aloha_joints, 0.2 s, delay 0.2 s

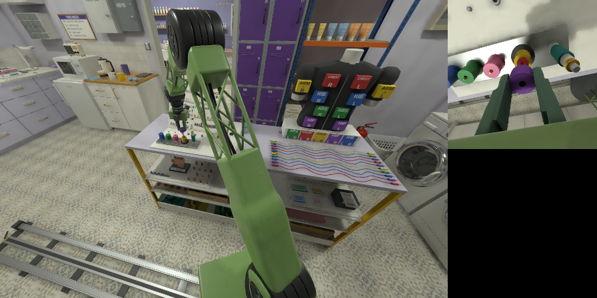R joints -14 38 91 0 51 42, 882 209 968, 0 0 -100, -47 -88 0, 31. Torso joints 564. Base. Head -16 40. Camera 22 172 1495, 74 -21 -64, -27 -96 0
[-0.250, 0.660, 1.588, 0.000, 0.892, 0.741, 0.30, 0.564, 0.000, 0.000, 0.000, -0.273, 0.697]

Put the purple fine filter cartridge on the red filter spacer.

[-0.250, 0.681, 1.609, 0.000, 0.849, 0.742, 0.28, 0.564, 0.000, 0.000, 0.000, -0.274, 0.697]
